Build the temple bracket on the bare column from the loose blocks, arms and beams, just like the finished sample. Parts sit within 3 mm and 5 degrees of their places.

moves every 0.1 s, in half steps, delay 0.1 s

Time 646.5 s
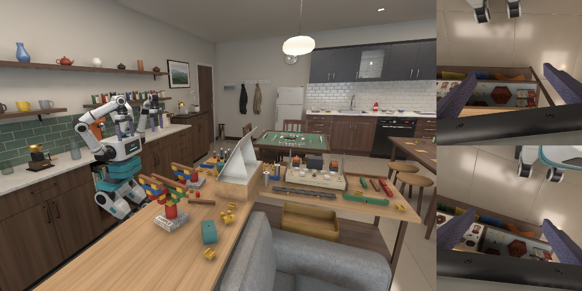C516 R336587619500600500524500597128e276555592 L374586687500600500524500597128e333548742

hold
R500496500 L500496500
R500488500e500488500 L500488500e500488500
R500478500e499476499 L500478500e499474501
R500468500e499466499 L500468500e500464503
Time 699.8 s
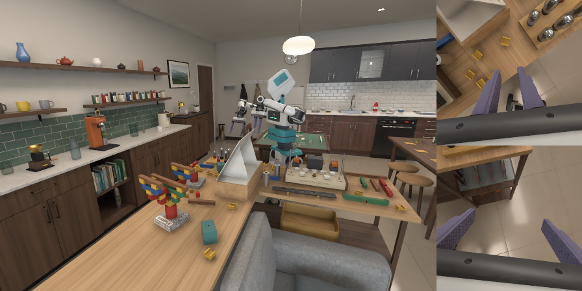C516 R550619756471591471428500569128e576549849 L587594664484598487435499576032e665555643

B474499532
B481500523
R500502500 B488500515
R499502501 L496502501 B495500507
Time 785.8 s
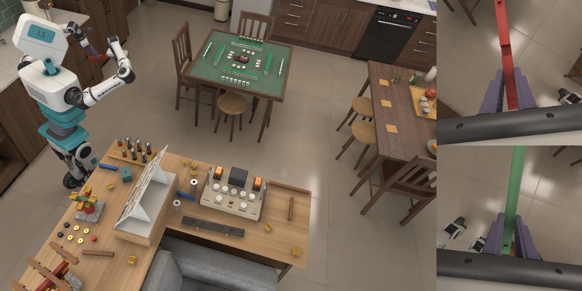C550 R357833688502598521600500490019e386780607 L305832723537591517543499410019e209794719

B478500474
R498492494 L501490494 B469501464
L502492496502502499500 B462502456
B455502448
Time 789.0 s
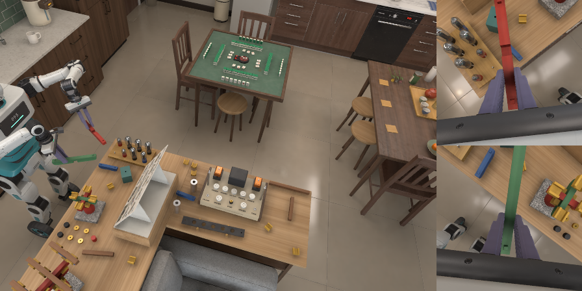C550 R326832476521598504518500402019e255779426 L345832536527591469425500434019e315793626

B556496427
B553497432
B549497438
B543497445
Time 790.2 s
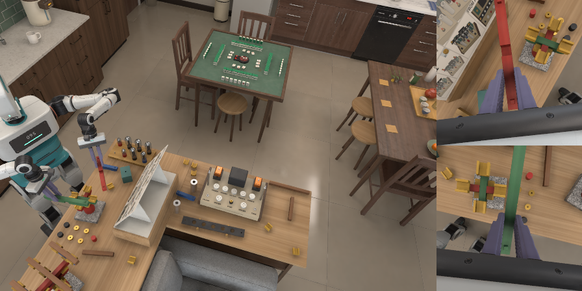C550 R331833428521598497484500401019e249780403 L369832478515591462407500462019e370794574

hold
L500498500
R500500500
hold
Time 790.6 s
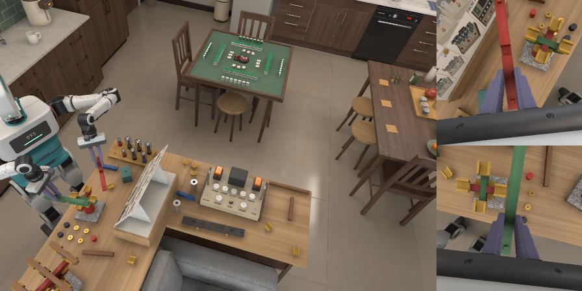C550 R331833428521598497485500401019e249780403 L369832477515591462407500462019e370794573

hold
R500496500
R500482500
R500466500 L498500497500502500500
R498456501 L486502485500508500500
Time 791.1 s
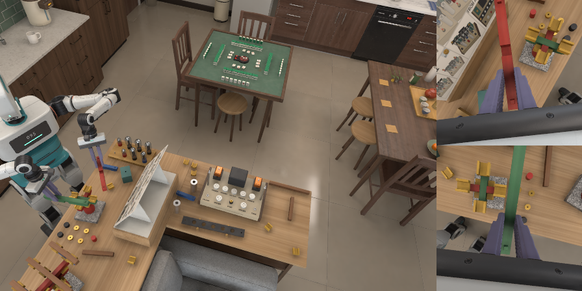C550 R332830427521598497485500401019e249778403 L369832477515591462407500463019e370794573

R498450501 L472508468500516500500
R500458500 L453518447500532500500
R502472499 L438530431500548500500
R500488500 L437542429497552499500
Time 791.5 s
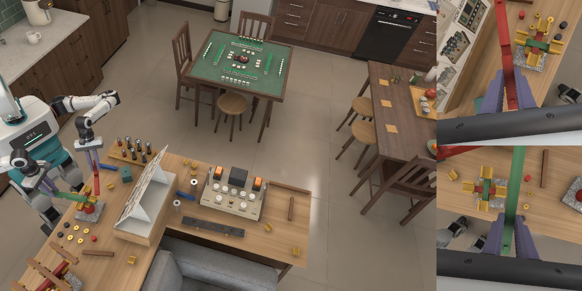C550 R331821428521598497485500401019e250775406 L361835468507592460402500481019e371796563

R500496500 L444548441497546499500
L464548464498532501500
L482544483498518501500
L494530494498508501500
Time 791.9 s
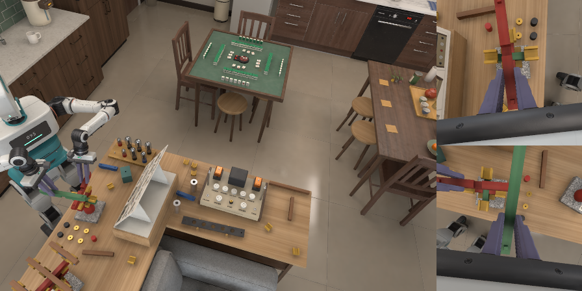C550 R331820427520598497485500401019e250775406 L351846457495591460401500511019e371802556

L499514498
hold
L500500500
hold
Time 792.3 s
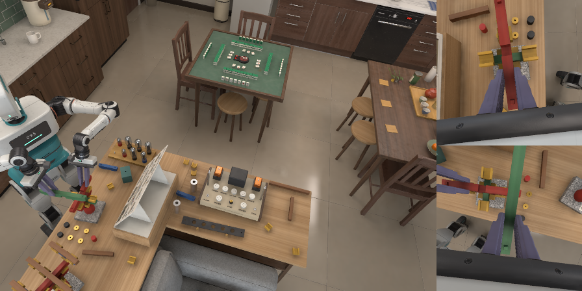C550 R331820427521598497485500401019e250775406 L350849457494591459401499513019e371803556

hold
L501510502
L501520502501500497500
L498520501
L498516501500502500500
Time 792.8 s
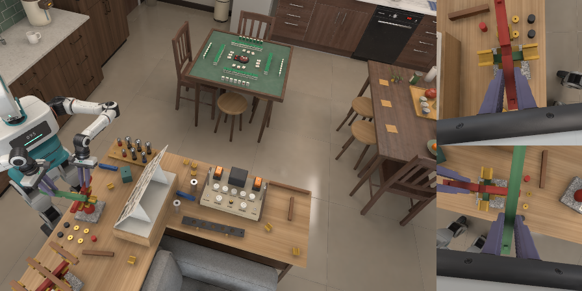C550 R331820428521598497485500401019e250775406 L351851457495591460401500513019e371804556

L500514500
L502514499
hold
L500502500
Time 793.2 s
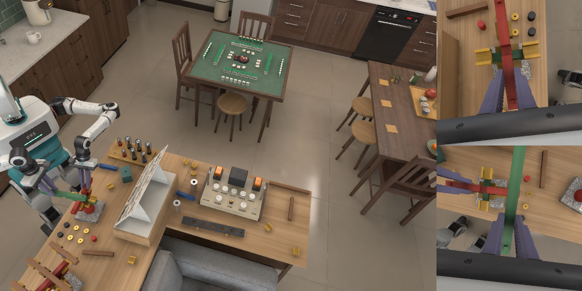C550 R331820428521598497485500401019e250775406 L351855457494591460401500514019e372806556

hold
hold
L500500500500500500513
hold
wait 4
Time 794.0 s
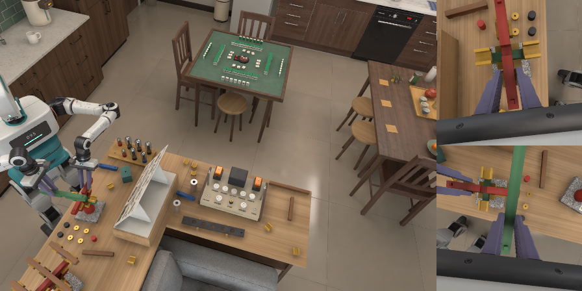C550 R331820428521598497485500401019e250775406 L351855457494591460401500514032e372806556

L500492500
L500478500
L501460504
L502440513504500499500
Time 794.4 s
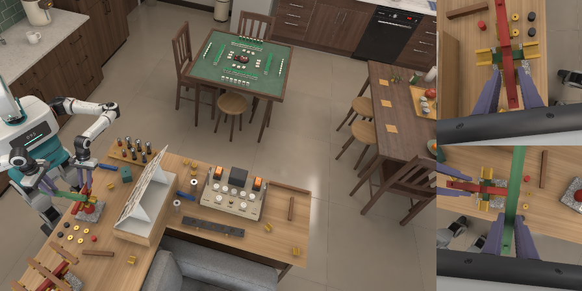C550 R331820428521598497485500401019e250775406 L351852457494591460401500514032e371804556

R504506509 L507448543511500498500e497458517
R508518523 L515484586518500498500e501474545
R515536545 L526516612525498498500
R523554564 L532536618528500496500
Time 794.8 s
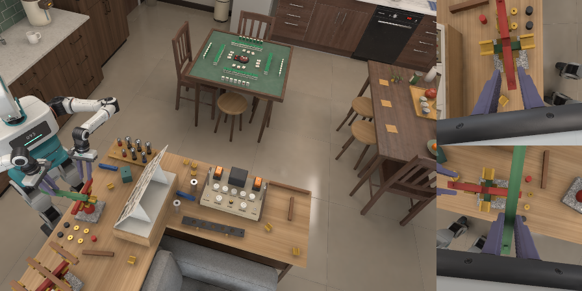C550 R333823431521598497485500401019e252776406 L353844470496595469401500514032e371799564

R525566567 L546544606530500495500
R523572561 L567548588531500496500
R518568546e528514506 L578542561527500497500
R509558525502498499500e514514500 L577532533521500499500
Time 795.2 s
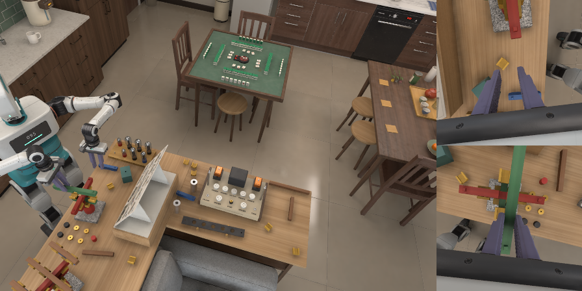C550 R338838445520598496485499401019e261779409 L365854492499599490401500514032e372801572

R502540511 L562520514515500497500
R499522503 L544512502509500496500
R500508500 L528506499505500497500
hold
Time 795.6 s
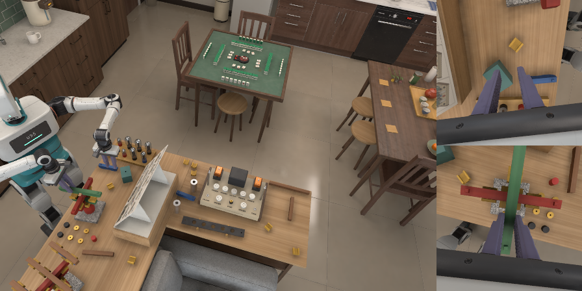C550 R339845448521598497486500401019e262781408 L378858495500600500401500514032e372802569

hold
L500500500
hold
R500504500
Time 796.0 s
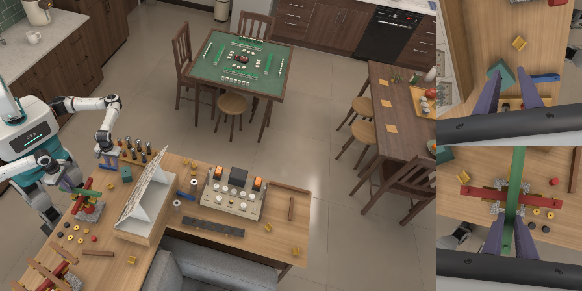C550 R339846448521598497486500401019e262781408 L378858495500600500401500514032e372802569

R499512498
R499518498
R497516499
R498514501
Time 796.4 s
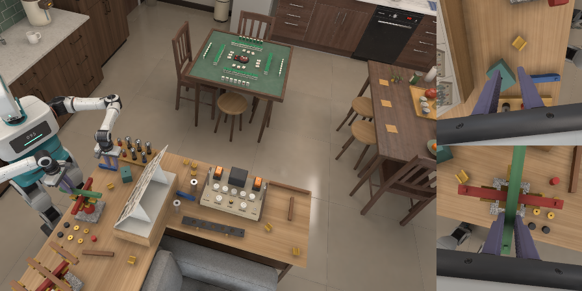C550 R338848447521598497486500401019e262782408 L378858495501600500401501514032e372802569

R500514500
R502516499
R500518500
R500514500
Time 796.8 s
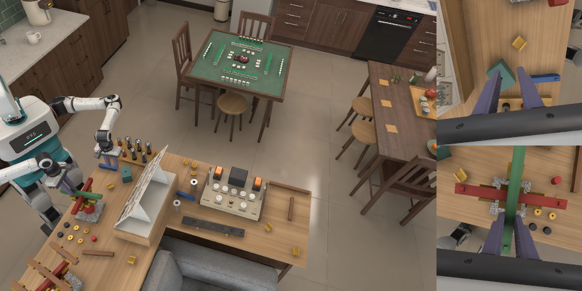C550 R338852447521598497486500401019e262784407 L378858495501600500401501514032e372802569

R500506500
hold
hold
R500504500
